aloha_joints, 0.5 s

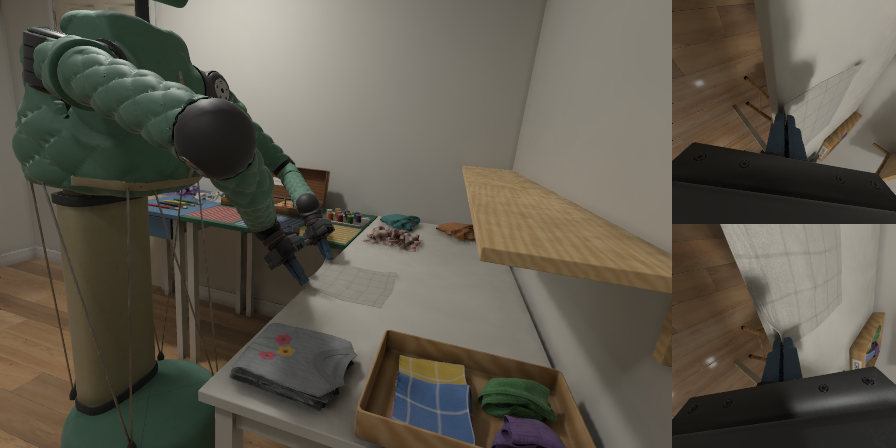R joints 80 19 -126 123 -160 90 38, 576 14 801, 70 -6 -72, 71 -6 70, 2. L joints 11 61 -47 128 -156 43 134, 574 227 800, 58 -41 -71, 69 -22 69, 2. Torso joints 755. Base. Camera 931 -849 1213, -29 92 -25, 94 32 8
[0.185, 1.067, -0.826, 2.242, -2.716, 0.753, 2.333, 0.02, 1.391, 0.330, -2.202, 2.141, -2.795, 1.570, 0.669, 0.02, 0.755, 0.000, 0.000, 0.000]

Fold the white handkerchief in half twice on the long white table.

[0.166, 1.068, -0.822, 2.243, -2.732, 0.744, 2.338, 0.00, 1.379, 0.322, -2.209, 2.139, -2.806, 1.583, 0.675, 0.00, 0.755, 0.000, 0.000, 0.000]
